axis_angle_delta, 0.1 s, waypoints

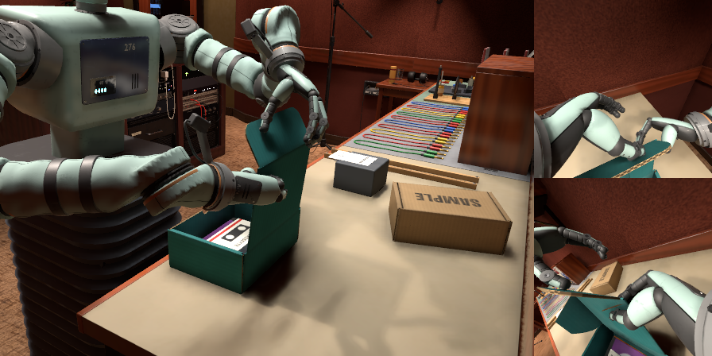R 553 -118 1016, -31 92 -25, 94 26 -20, 3, tips 12 25 104, 17 39 104, 4 40 104. L 566 -99 1096, -4 -62 -79, -100 -3 8, 62, tips 14 -5 105, 18 -80 105, 3 -80 105. Base. Camera 872 -694 1278, -46 81 -36, 86 50 4

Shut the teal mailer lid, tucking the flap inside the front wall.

right position: 0.2 0.0 -0.6; rotation: -0.95 -0.27 -0.15 0.3; gripper: 0.0; thumb: 0.1 3.1 -1.4; index: 0.0 -1.1 -0.5; middle: 0.0 -0.8 -0.5
left position: -1.4 0.4 -1.0; rotation: 0.05 -1.00 -0.05 6.9; gripper: 7.3; thumb: -0.1 1.1 -0.1; index: 0.1 -0.1 0.0; middle: 0.0 0.0 0.0
base: 0.0 0.0 0.0
